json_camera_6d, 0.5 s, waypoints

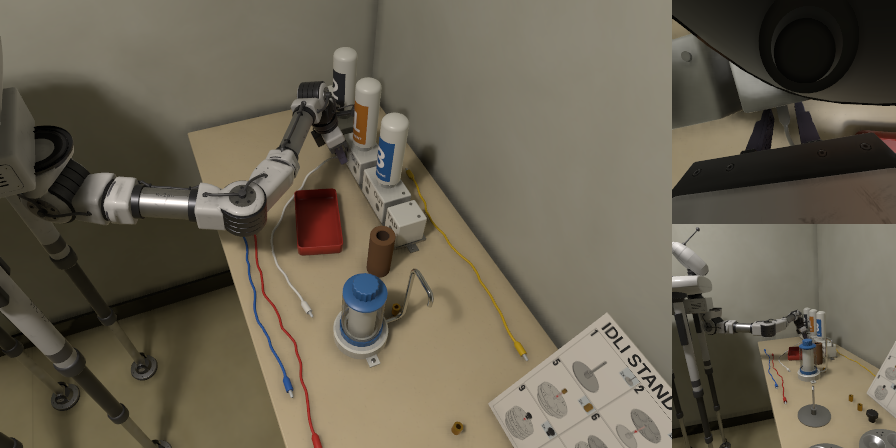R 12 -190 1361, 30 52 80, 36 71 -60, 30. Base. Camera 968, 2 -64 -77
{"arm": {"position": [0.012, -0.190, 1.361], "rotation": [0.883, -0.469, -0.019, 0.365, 0.712, -0.600], "gripper": 0.030}, "base": [0.000, 0.000, 0.000]}

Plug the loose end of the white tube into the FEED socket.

{"arm": {"position": [0.002, -0.198, 1.338], "rotation": [0.890, -0.455, -0.026, 0.348, 0.716, -0.605], "gripper": 0.030}, "base": [0.000, 0.000, 0.000]}
